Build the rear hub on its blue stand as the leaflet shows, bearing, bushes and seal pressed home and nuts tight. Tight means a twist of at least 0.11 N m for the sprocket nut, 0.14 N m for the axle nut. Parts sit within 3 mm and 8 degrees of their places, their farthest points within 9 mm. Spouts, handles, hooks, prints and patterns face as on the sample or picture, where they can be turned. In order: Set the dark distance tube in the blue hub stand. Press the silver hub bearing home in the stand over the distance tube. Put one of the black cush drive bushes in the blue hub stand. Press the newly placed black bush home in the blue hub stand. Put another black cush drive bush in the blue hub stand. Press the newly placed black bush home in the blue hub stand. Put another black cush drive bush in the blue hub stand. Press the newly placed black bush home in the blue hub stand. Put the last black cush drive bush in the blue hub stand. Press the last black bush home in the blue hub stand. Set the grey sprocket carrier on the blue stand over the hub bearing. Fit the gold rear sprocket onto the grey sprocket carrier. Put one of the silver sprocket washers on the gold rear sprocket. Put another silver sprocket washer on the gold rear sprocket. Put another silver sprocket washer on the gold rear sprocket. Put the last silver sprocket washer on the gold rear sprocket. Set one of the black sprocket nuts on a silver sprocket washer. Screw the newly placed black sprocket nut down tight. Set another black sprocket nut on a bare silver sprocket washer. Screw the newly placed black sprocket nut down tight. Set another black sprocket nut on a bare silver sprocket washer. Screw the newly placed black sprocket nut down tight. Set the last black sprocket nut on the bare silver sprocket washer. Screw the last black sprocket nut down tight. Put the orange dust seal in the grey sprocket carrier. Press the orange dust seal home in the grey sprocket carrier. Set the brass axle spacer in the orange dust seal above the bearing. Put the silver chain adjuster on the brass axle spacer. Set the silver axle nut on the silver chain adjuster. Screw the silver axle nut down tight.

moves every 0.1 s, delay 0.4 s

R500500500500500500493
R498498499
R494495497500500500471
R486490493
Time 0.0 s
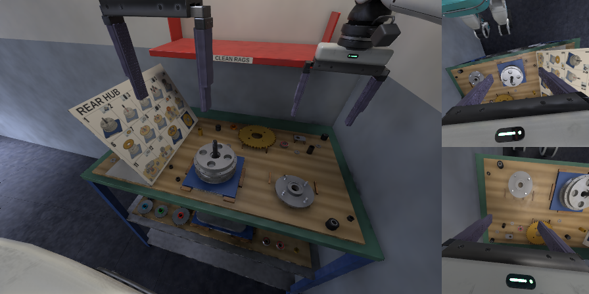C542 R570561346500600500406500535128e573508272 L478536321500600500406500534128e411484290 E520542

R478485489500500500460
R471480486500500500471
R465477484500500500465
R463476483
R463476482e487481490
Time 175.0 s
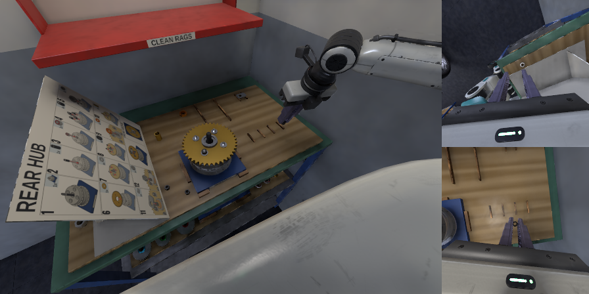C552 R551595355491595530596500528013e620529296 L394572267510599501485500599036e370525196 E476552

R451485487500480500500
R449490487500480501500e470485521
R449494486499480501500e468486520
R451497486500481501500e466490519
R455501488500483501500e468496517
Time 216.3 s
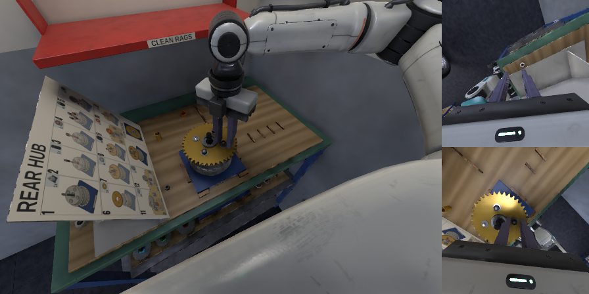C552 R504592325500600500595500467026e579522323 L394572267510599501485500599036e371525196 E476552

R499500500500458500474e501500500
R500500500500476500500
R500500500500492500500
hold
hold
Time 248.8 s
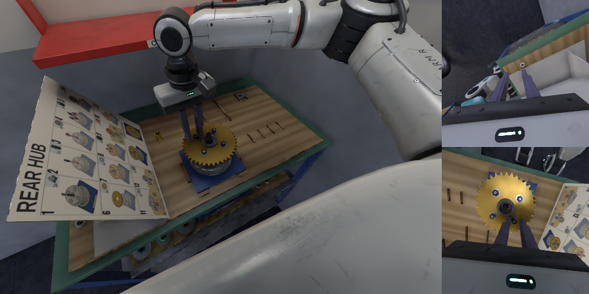C552 R481592331500600500422500438026e556521326 L394572267510599501485500599036e370525196 E476552

R500500500500446500500e500501500
R500500500500446500500
R500500500500446500500
R501500500500446500500
R500500500500446500500e501501500
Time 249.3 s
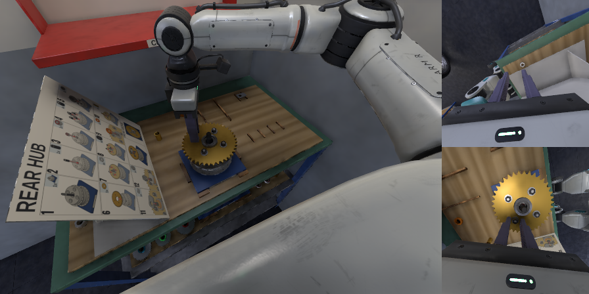C552 R482592331500600500525500403026e557523326 L394572267510599501485500599036e370525196 E476552

R500500500501445500500
R500500500501445500500
R501500500500446500500
R501500501500447500500e501500500
R500499501500451500500
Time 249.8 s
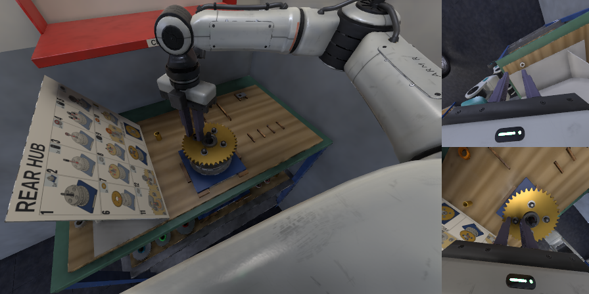C552 R482591331500600500596500473026e557525327 L394572267510599501485500599036e371525196 E476552

R500499500500459500474
R500500500500476500500
R500500500500492500500
hold
hold
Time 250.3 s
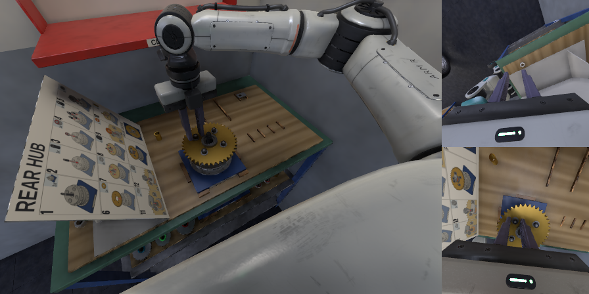C552 R482591331500600500578500562026e557527327 L394572267510599501485500599036e371525196 E476552

hold
R500501500500518500500
R500501500500537500500
R500501500500547500500e500497500
R500501500500551500500
R500501500500553500500e501494499
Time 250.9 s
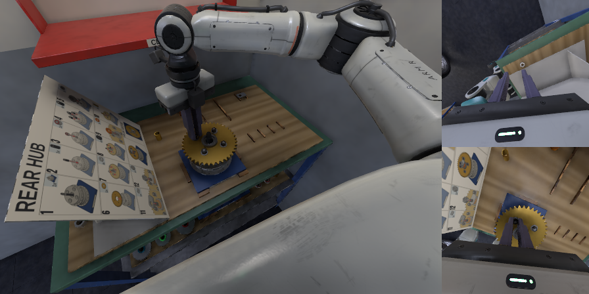C552 R482591331500600500581500559013e557527327 L394572267510599501485500599036e371525196 E476552

R500501500500554500500
R500501500500555500500
R500501500500555500500
R500501500500554500500e499497500
R500501500500554500500
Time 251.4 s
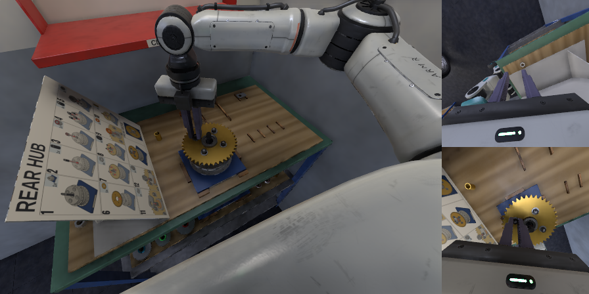C552 R482591331500600500594500466013e557525327 L394572267510599501485500599036e371525196 E476552

R500501500500554500500e501494499
R500501500500554500500
R500501500500554500500
R500501500500554500500
R500501500500554500500e501494499
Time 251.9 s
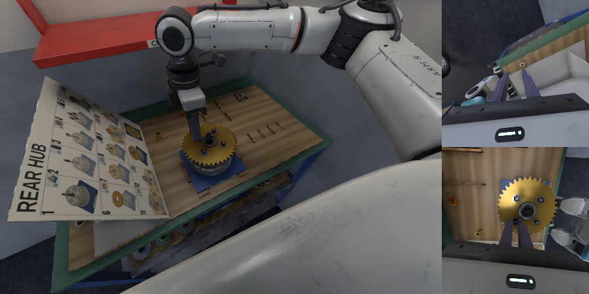C552 R482591331500600500518500402013e557523326 L394572267510599501485500599036e370525196 E476552

R500501500500554500500
R500501500500554500500
R500501500500555500500
R500501500500555500500e500494499
R500501500500554500500
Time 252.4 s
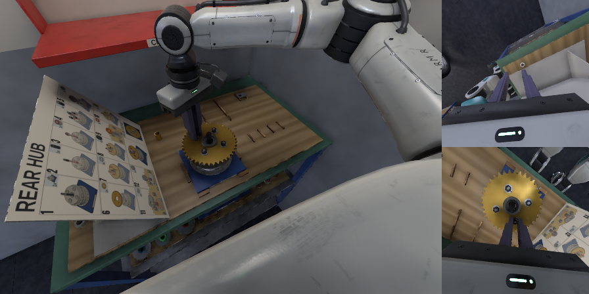C552 R482591331500600500424500435013e557521326 L394572267510599501485500599036e370525196 E476552

R500501500500554500500
R500501500500554500500e500495499
R500501500500554500500
R500501500500553500500
R500501500500549500500e500492498
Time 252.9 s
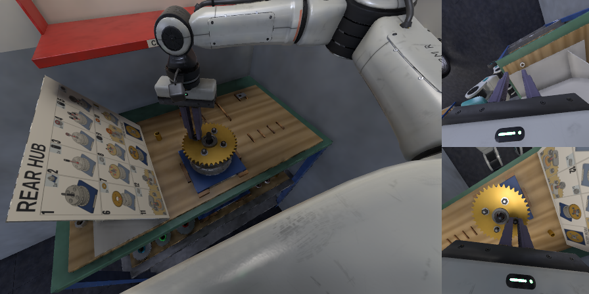C552 R482592331500600500406500533013e557519326 L394572267510599501485500599036e370525196 E476552

R500501500500542500513
R500501500500524500500
R500501500500508500500
hold
hold
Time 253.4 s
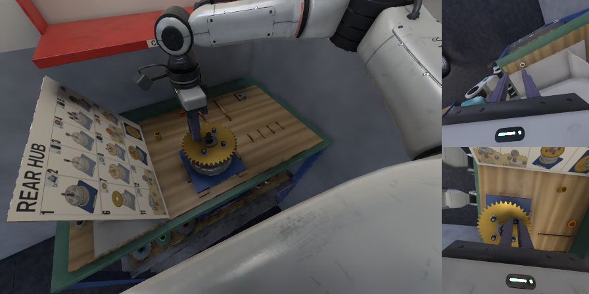C552 R482592331500600500472500596013e556516325 L394572267510599501485500599036e371525196 E476552

hold
R500499500500496500500
R500499500500482500500
R500500500500465500500
R500500500500454500500
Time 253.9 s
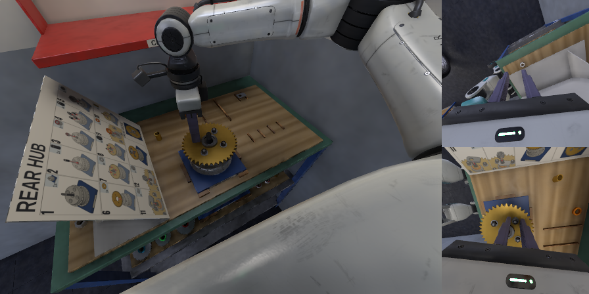C552 R482592331500600500479500598026e556515325 L394572267510599501485500599036e370525196 E476552

R500500501500449500500e501504501
R500500500500446500500
R500500500500446500500
R500500500500446500500e501505501
R500500500500446500500
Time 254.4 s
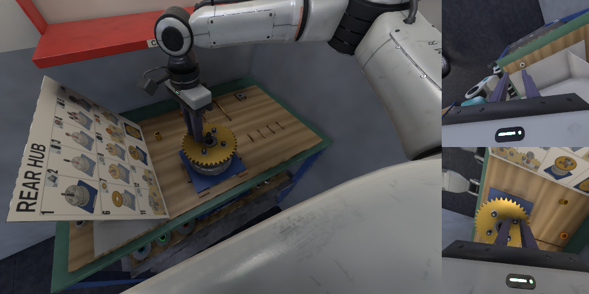C552 R482592331500600500423500563026e557518325 L394572267510599501485500599036e370525196 E476552

R500500500500446500500
R500500500500446500500e502502500
R500500500500446500500
R500500500500446500500
R500501501500446500500e500505501
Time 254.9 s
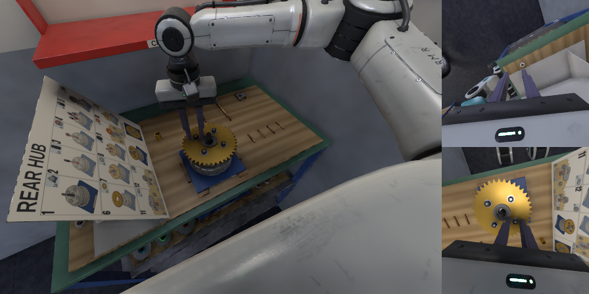C552 R482592331500600500406500465026e557522326 L394572267510599501485500599036e370525196 E476552

R500500501501446500500
R500500500501445500500
R500500499500445500500e501501500
R500500500500446500500
R500500500500446500500
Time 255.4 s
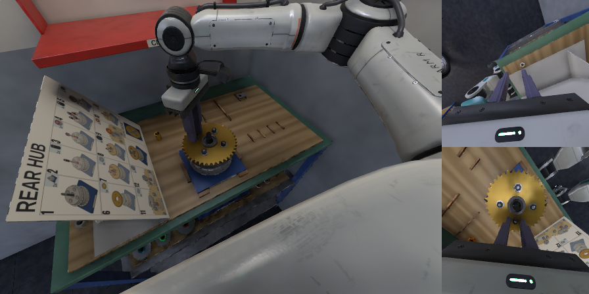C552 R482592331500600500483500401026e557524326 L394572267510599501485500599036e370525196 E476552

R500500500500446500500
R500500500500446500500e501500500
R500500500501446500500
R500500500501446500500
R500500500500446500500
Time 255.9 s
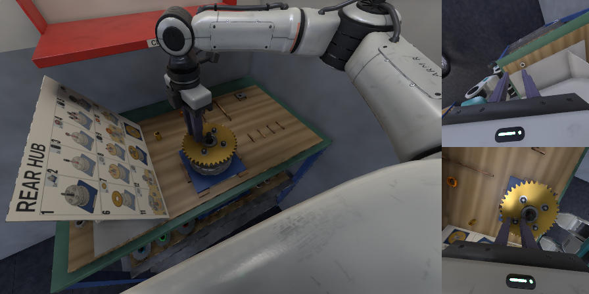C552 R482592331500600500570500428026e557525327 L394572267510599501485500599036e370525196 E476552

R500500500500447500500e501501500
R500500500500451500500
R500500500500458500500
R500500500500476500500
R500500500500492500500
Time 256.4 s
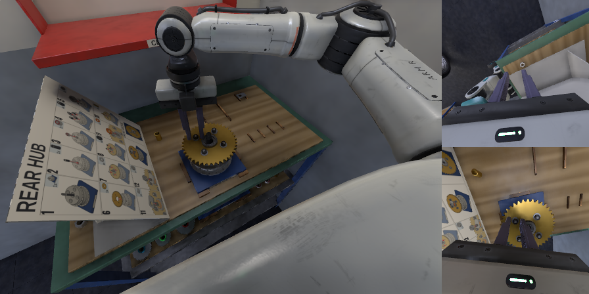C552 R482592331500600500594500533026e557527327 L394572267510599501485500599036e370525196 E476552

hold
R500500500500500500474
hold
hold
hold
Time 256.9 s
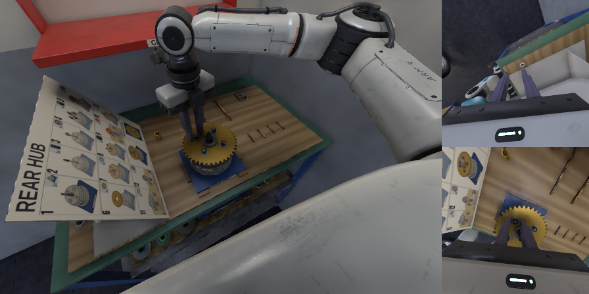C552 R482591331500600500573500568026e557527327 L394572267510599501485500599036e371525196 E476552

hold
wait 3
R500500500500518500500
R500500500500537500500e500497500
R500500500500547500500
R500500500500552500500
